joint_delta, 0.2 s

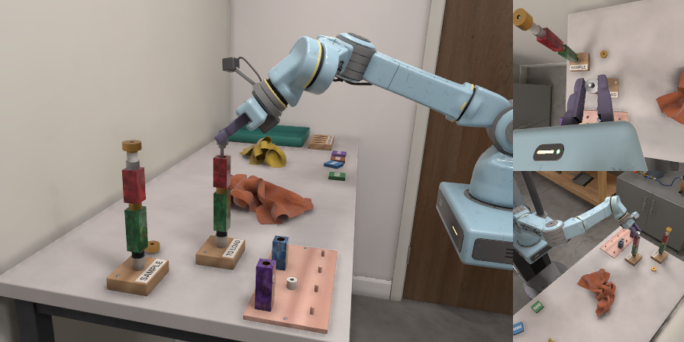R joints 7 70 87 94 88 -91 114, 646 337 241, 75 14 -65, 15 -99 -4, 18. Torso joints 525. Base. Camera 421 1055 399, 21 -93 -29, -97 -23 3

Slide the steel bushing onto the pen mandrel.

R493496491495505493496482 B500500500
